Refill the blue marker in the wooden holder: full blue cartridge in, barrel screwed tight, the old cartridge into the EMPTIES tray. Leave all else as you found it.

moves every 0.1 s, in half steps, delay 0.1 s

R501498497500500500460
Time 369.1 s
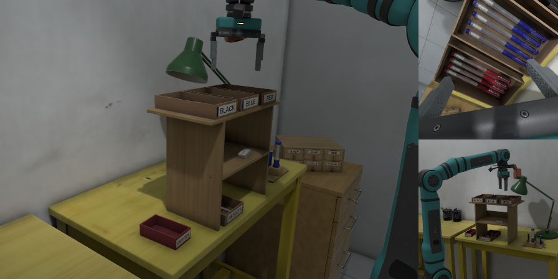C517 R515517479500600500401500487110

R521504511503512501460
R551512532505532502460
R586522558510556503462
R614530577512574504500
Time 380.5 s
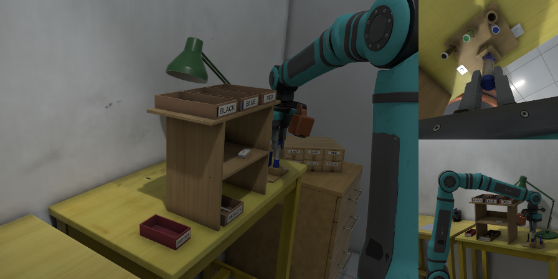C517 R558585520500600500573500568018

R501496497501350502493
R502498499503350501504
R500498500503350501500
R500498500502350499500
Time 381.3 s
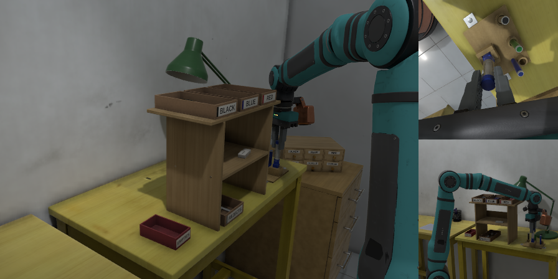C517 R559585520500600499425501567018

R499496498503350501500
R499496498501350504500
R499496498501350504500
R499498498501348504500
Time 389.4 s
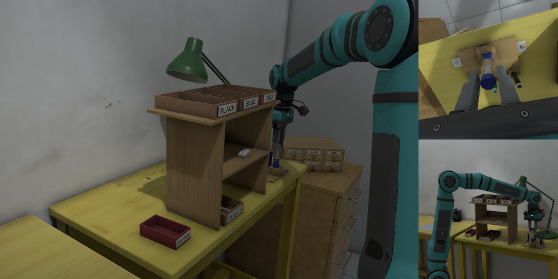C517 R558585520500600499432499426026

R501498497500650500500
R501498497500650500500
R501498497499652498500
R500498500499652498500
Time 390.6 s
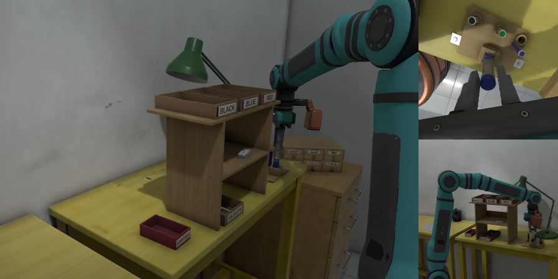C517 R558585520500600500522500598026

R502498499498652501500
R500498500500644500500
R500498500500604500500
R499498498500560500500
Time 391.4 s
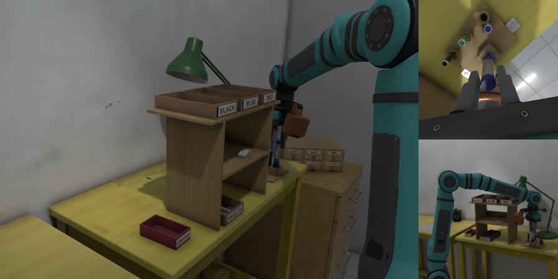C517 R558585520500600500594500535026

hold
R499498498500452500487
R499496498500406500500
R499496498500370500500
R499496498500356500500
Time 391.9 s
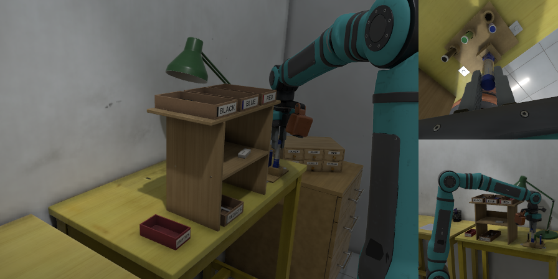C517 R558585520500600500580500560018

R499496498503350501500
R499496498503348501493
R499496498503348501504
R500496500503348501500
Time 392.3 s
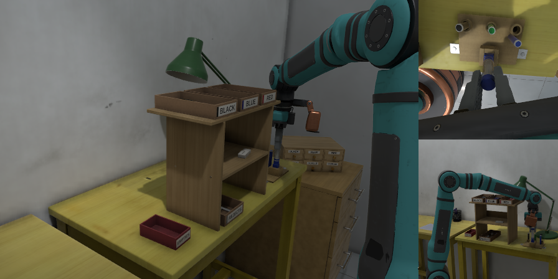C517 R558585520500600500510500600018

R500496500503350501500
R500496500503350501500
R499496498503350501500
R497496499503348501500
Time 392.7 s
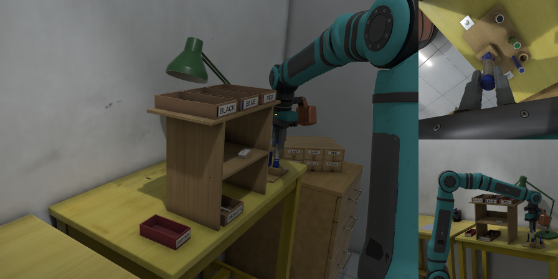C517 R559584520500600499433501574018

R497496499503348501500
R497496499501348502500
R499496498501348502500
R499496498501348504500
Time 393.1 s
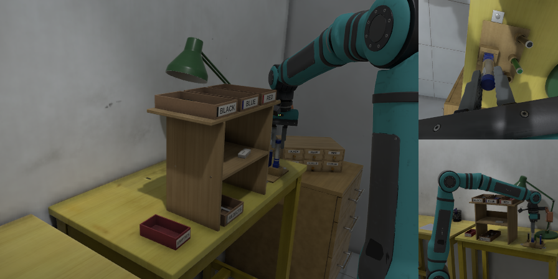C517 R558584520501600500400501500018

R499496498501350504500
R499496498501350504500
R497496499501350502500
R497496499499348503500
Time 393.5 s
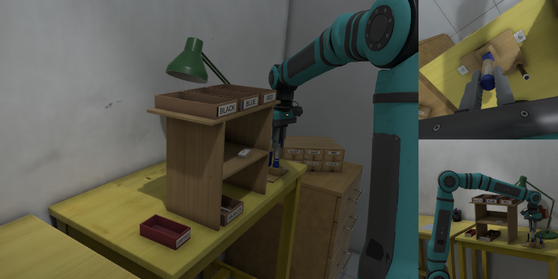C517 R558584520501600500433501426018

R497496499499348503500
R497496499499356503500
R497496499499394503500
hold
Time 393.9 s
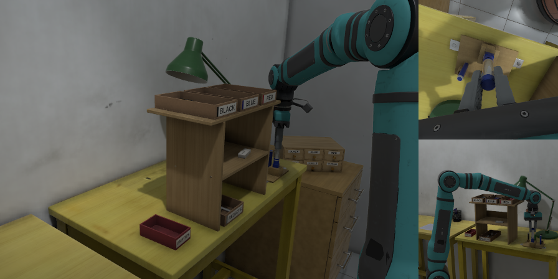C517 R558584520501600500509500400018

hold
R499496498
hold
hold
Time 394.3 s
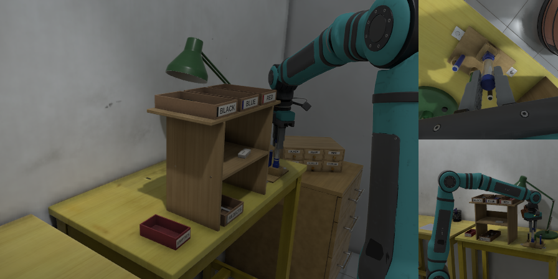C517 R558584520501600500526499403018

hold
R499496498501546502510
R499496498501594502508
R499496498501632502500
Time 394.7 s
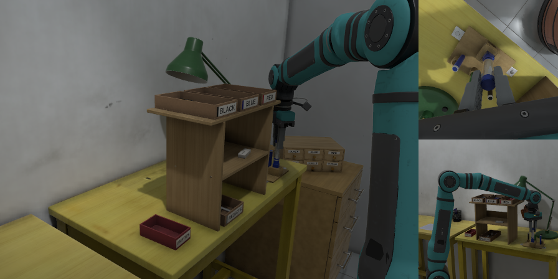C517 R558584520501600500515500401028

R499498498501646502500
R499500498500648500500
R499500498500650500500
R501498497500650500500
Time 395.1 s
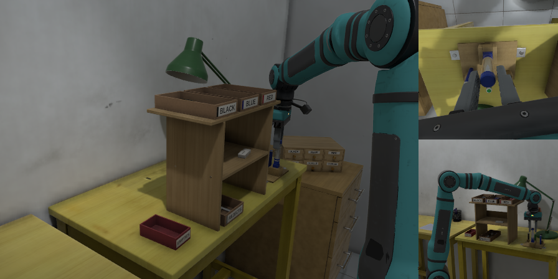C517 R558584520500600500449500414026

R501498497500652500500
R501498497500652500500
R499498498500652500500
R500498500499650498500
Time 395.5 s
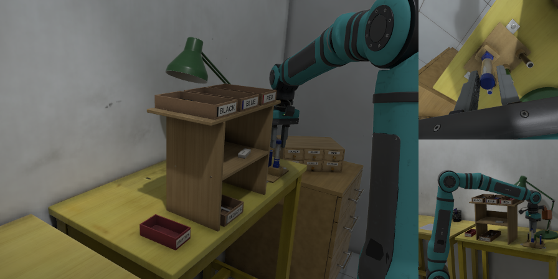C517 R558584520500600500402500480026

R500498500499650498500
R500498500499650498500
R499498498500652500500
R501498497500652500500
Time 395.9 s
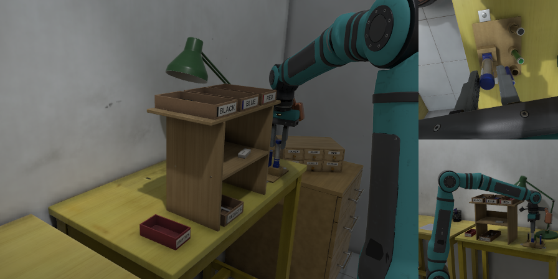C517 R558584520500600500426500567026

R501498497500652500500
R501498497500652500500
R499498498498650501500
R499498498498650501500
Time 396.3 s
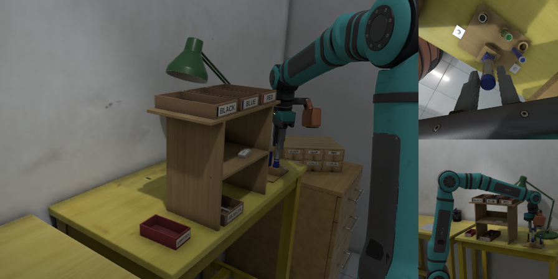C517 R558584520500600500501500600026

R500498500498650501500
R502498499499652498500
R502498499500644500500
R501498497500606500500
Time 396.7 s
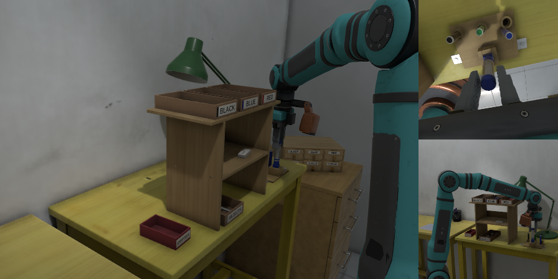C517 R558584520500600500575500567026

hold
R499498498
hold
hold
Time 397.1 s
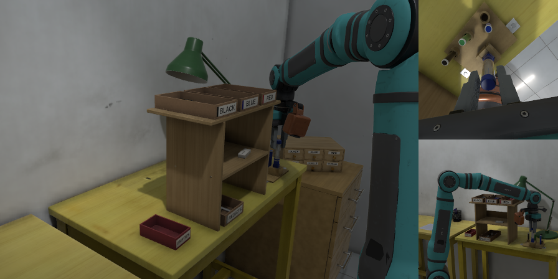C517 R559584520500600500593500536026

hold
R501498497500454500487
R501496497500408500500
R499496498500370500500
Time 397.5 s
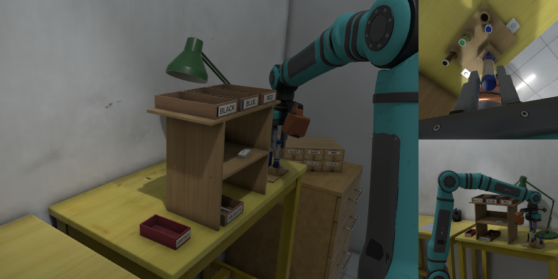C517 R558584520500600500589500546019

R499496498500356500500
R499496498500350500500
R499496498502348499493
R499496498502348499504
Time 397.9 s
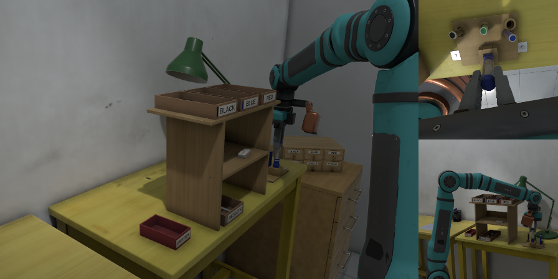C517 R558584520500600499530501595018

R499496498503348501500
R500496500503350501500
R500496500503350501500
R500496500503350501500
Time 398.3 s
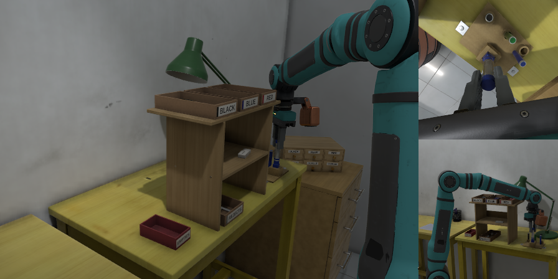C517 R558584520500600499459501591018

R499496498503348501500
R499496498503348501500
R497496499503348503500
R498496501501348504500
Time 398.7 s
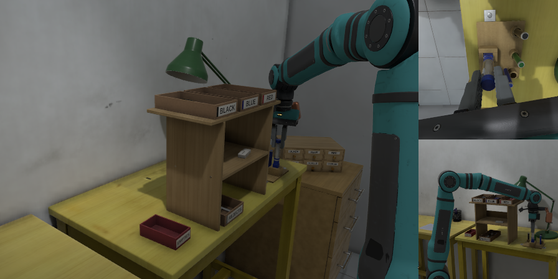C517 R559584520501600499402501520018

R498496501501348504500
R498496501501350504500
R499496498501350502500
R499496498501350502500
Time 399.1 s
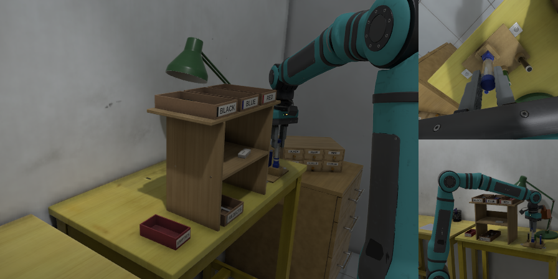C517 R558584520500600500414500449018

R499496498500348500500
R499496498501348502500
R499498498501356502500
R499498498501396502500
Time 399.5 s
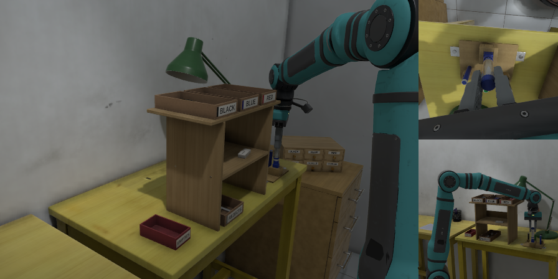C517 R558584520500600500490500401018

R499498498500440500500
hold
hold
hold
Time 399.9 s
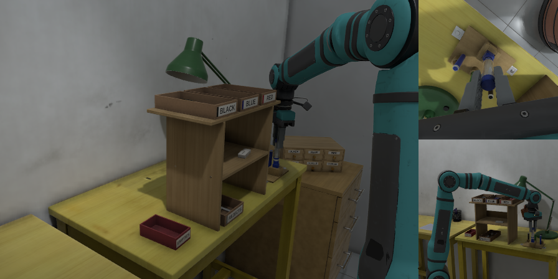C517 R558584520500600500525500403018

hold
hold
R501460497500524500500
R503424501500548500500
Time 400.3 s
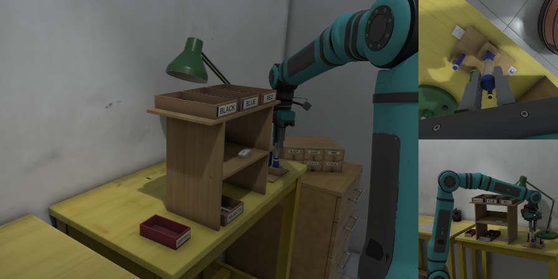C517 R558583520500600500524500403018

R511390507500572500500
R520386518500586500500
R541432540500596500500
R555492556500598500500
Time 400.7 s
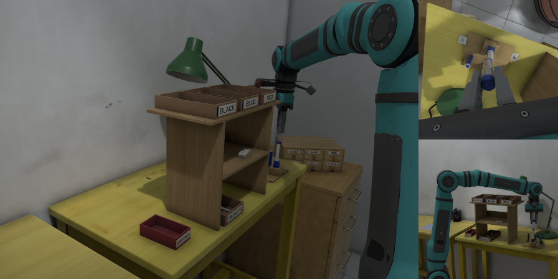C517 R561567522500600500480500402018

R549560550500586500500
R531606531500568500500
R512630510502548499500
R504634500502532499500
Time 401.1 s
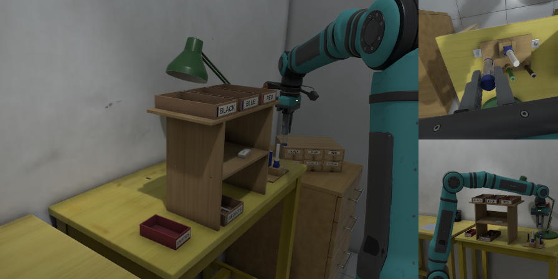C517 R567580529500600499442499419018

R501614497502518499500
R500584496
R499554496
R499532498
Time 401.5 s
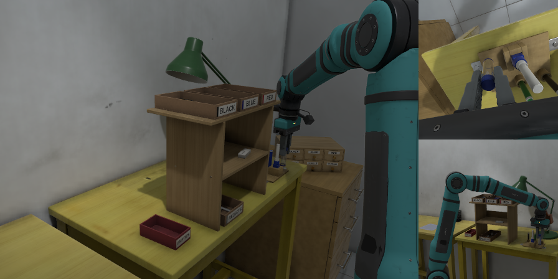C517 R567596529500600500436500424018

R499518498
hold
hold
hold
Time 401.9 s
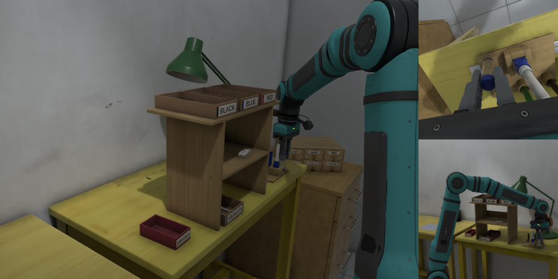C517 R567598529500600500436500424018

R500498500498500501510
R500498500498500501506
hold
R501498497
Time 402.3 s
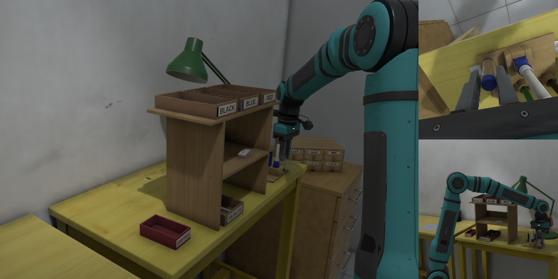C517 R567598529500600500436500424024

R501482497502502499500
R499452498
R498418501510510505500
R497392503523526511500
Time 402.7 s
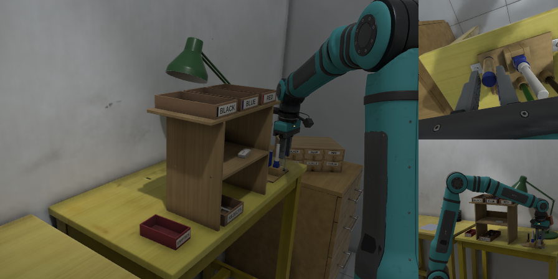C517 R567593529499600501434500425024

R491390499535540519500
R480402486541548525500
R467434468544552531500
R454466451545552534500
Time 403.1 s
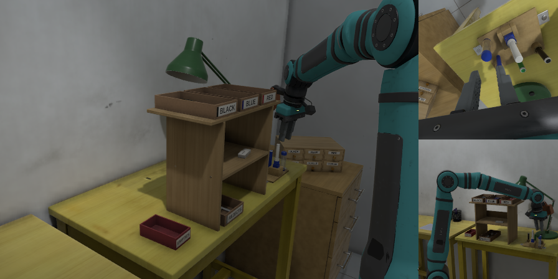C517 R565578529492598519420505440024

R455500448537544531500
R466536459525530522500
R480554475514516514500
R491554488507508506500
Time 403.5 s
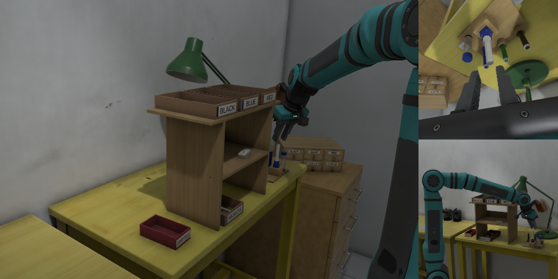C517 R558580521483590541408500461024

R498538494
hold
R499508498
hold
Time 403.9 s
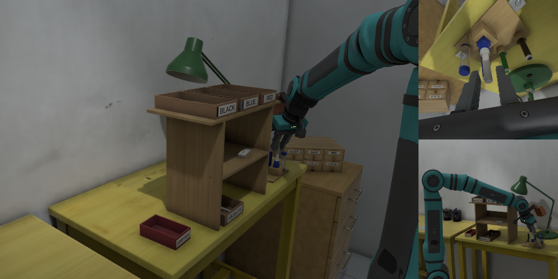C517 R558585521483589542407500462024

hold
hold
R501498497500500500485
hold
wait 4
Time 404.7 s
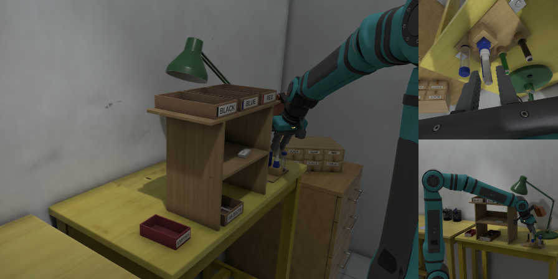C517 R558586521483589542407500462018

hold
R499496498500500500497
hold
hold
hold
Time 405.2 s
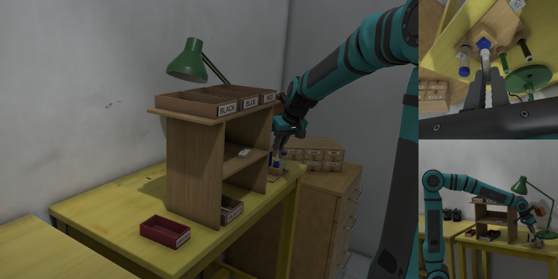C517 R558586521483589542407500462009

R504498500
R507498502
R507496502
R504492500
R504490499
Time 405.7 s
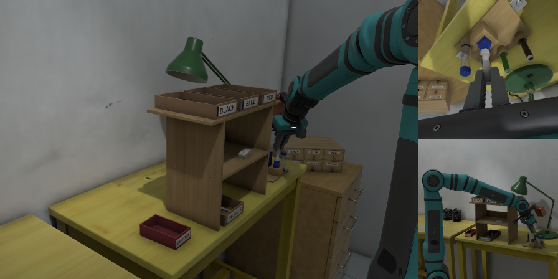C517 R559585521483589542408500462009

R502488499
R502488499
R502488499
R502486499
